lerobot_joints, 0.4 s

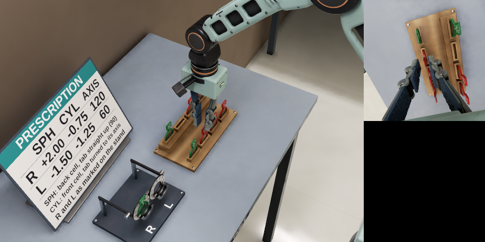R joints 2 39 -3 98 3 43 -96, 544 -41 105, 0 0 -100, 100 -2 0, 20. Torso joints 441. Base. Camera 139 723 1044, 35 -58 -74, -86 -51 -2
{"j1.pos": 2.3, "j2.pos": 38.5, "j3.pos": -3.2, "j4.pos": 98.2, "j5.pos": 3.1, "j6.pos": 43.3, "j7.pos": -95.9, "grip.pos": 14, "t1.pos": 441.3, "forward.pos": 0.0, "left.pos": 0.0, "turn_left.pos": 0.0}

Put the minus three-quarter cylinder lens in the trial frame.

{"j1.pos": 2.1, "j2.pos": 39.0, "j3.pos": -3.1, "j4.pos": 98.5, "j5.pos": 3.0, "j6.pos": 42.6, "j7.pos": -95.7, "grip.pos": 14, "t1.pos": 441.3, "forward.pos": 0.0, "left.pos": 0.0, "turn_left.pos": 0.0}
